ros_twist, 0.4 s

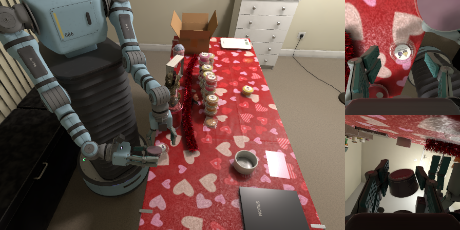R 564 -8 89, 62 76 -16, -78 60 -19, 50. L 511 72 61, 8 -7 -99, -47 -88 2, 84. Camera 977 -258 773, -55 46 -70, 64 77 0

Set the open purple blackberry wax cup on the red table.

right_twist: {linear: {x: 0.000, y: 0.000, z: 0.000}, angular: {x: 0.00, y: 0.00, z: 0.00}}
right_gripper: {position: 0.044}
left_twist: {linear: {x: 0.070, y: -0.037, z: 0.177}, angular: {x: -0.38, y: -0.20, z: -0.32}}
left_gripper: {position: 0.084}
